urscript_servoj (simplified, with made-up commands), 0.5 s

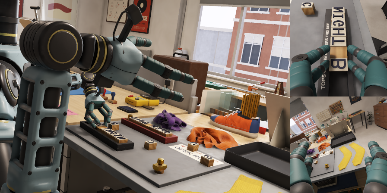R joints 21 35 48 143 -92 92 -65, 383 -293 398, 85 51 -12, 44 -82 -37, 112, tips 19 -66 131, 19 66 131, -19 66 131, -19 -66 131. L joints -30 53 46 96 105 -95 12, 354 455 67, 32 -65 -69, -90 -44 0, 32, tips 19 25 131, 19 -24 131, -19 -26 131, -19 26 131. Torso joints 684. Base. Camera 232 -885 458, 21 96 -19, 97 -19 13
right: servoj([0.3645, 0.6072, 0.8423, 2.4962, -1.6060, 1.6027, -1.1351])
right: rq_move(0)
right: set_thumb([0.019, -0.066, 0.131])
right: set_index([0.019, 0.066, 0.131])
right: set_middle([-0.019, 0.066, 0.131])
right: set_ring([-0.019, -0.066, 0.131])
left: servoj([-0.5179, 0.9164, 0.8034, 1.6688, 1.8336, -1.6562, 0.2015])
left: rq_move(181)
left: set_thumb([0.019, 0.025, 0.131])
left: set_index([0.019, -0.024, 0.131])
left: set_middle([-0.019, -0.026, 0.131])
left: set_ring([-0.019, 0.026, 0.131])
set_torso([0.684])
set_base([0.000, 0.000, 0.0000])

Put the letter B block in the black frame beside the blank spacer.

left: servoj([-0.5167, 0.9168, 0.8011, 1.6689, 1.8333, -1.6539, 0.2018])
left: rq_move(136)
left: set_thumb([0.019, 0.035, 0.131])
left: set_index([0.019, -0.034, 0.131])
left: set_middle([-0.019, -0.026, 0.130])
left: set_ring([-0.019, 0.026, 0.130])
